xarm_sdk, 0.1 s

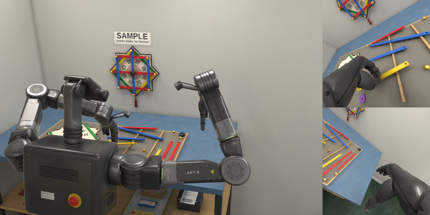R 365 -413 277, 0 0 -100, 100 0 0, 96, tips 15 -12 123, 21 106 124, 4 106 125, -13 107 122, -28 104 102. L 502 46 56, 0 -6 -100, -94 -35 2, 0, tips 15 -40 123, 22 -52 123, 6 -55 125, -10 -43 56, -22 -42 51. Base. Camera -836 -599 853, 88 27 -39, 28 -96 -3
right.set_servo_cartesian([365.3, -413.1, 276.8, -179.9, -0.1, 90.0])
right.set_gripper_position(850)
right.move_thumb(15.0, -12.0, 123.1)
right.move_index(21.1, 105.6, 124.2)
right.move_middle(4.0, 106.2, 125.3)
right.move_ring(-12.5, 106.7, 121.6)
right.move_little(-28.1, 104.4, 102.2)
left.set_servo_cartesian([502.5, 45.8, 56.2, 178.7, -3.3, -69.7])
left.set_gripper_position(0)
left.move_thumb(15.3, -40.0, 122.9)
left.move_index(22.4, -51.9, 123.5)
left.move_middle(6.1, -55.5, 125.3)
left.move_ring(-10.4, -43.2, 56.0)
left.move_little(-22.2, -41.7, 50.7)
base.move(0.0, 0.0, 0.0)

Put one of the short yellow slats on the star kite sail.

right.set_servo_cartesian([365.4, -413.0, 276.8, -180.0, -0.1, 90.0])
left.set_servo_cartesian([502.9, 46.2, 63.6, 178.7, -3.3, -69.7])
left.move_thumb(15.5, -44.4, 121.6)
left.move_index(22.4, -52.0, 123.8)
left.move_middle(5.8, -51.0, 123.0)
left.move_ring(-10.7, -43.0, 56.3)
left.move_little(-21.9, -41.6, 50.6)
base.move(-0.1, -0.1, 0.0)
